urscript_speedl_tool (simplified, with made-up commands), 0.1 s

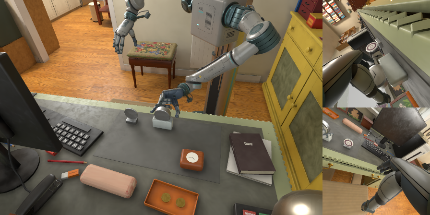R -189 428 962, 0 100 0, -61 0 -79, 93, tips 15 -10 122, 21 103 119, 4 105 123, -13 105 119, -28 101 98. L -3 582 617, -22 21 -95, 97 0 -22, 64, tips 14 9 122, 15 -105 118, 6 -34 83, -8 -30 72, -18 -31 64. Camera 1410, -2 66 75, 100 3 0

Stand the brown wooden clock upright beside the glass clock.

right: speedl(in_tool([0.000, 0.000, 0.000, 0.00, 0.00, 0.00]), a=5)
right: rq_move(0)
right: set_thumb([0.000, 0.000, 0.000])
right: set_index([0.000, 0.000, 0.000])
right: set_middle([0.000, 0.000, 0.000])
right: set_ring([0.000, 0.000, 0.000])
right: set_little([0.000, 0.000, 0.000])
left: speedl(in_tool([-0.112, 0.007, -0.015, -0.09, 0.67, 0.00]), a=5)
left: rq_move(78)
left: set_thumb([0.000, 0.000, 0.000])
left: set_index([0.000, 0.000, 0.000])
left: set_middle([0.000, 0.000, 0.000])
left: set_ring([0.000, 0.000, 0.000])
left: set_little([0.000, 0.000, 0.000])
